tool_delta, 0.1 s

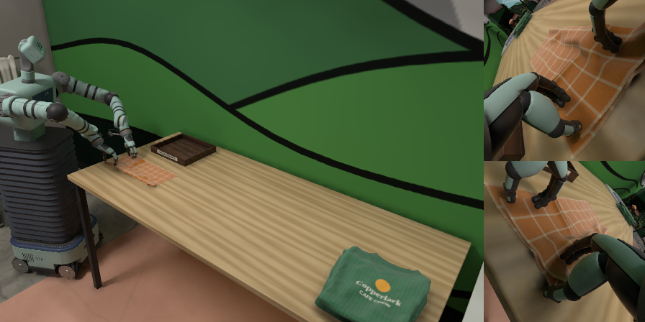R -698 1008 1915, 1 100 -1, 95 -2 -32, 50, tips 12 8 104, 18 70 105, 3 71 105. L -607 1007 2005, 1 100 -1, -70 2 72, 34, tips 12 -16 104, 18 -62 106, 3 -63 105. Base. Camera 1020, 1 45 89, 100 -3 0

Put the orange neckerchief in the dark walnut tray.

R500500502500500500501t501500500i500500500m500500500 L500500503500500500501t502500501i500500500m501500500
